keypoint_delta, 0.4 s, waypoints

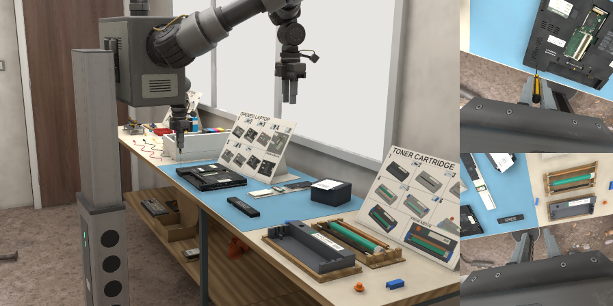R 195 216 1611, 0 100 0, 48 0 -88, 30. L -226 504 2196, 1 100 1, 55 1 -84, 14. Base. Camera 1457, 0 24 97, 100 0 0

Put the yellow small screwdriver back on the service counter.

R500500500 L501500500492500513506500489 B500500500
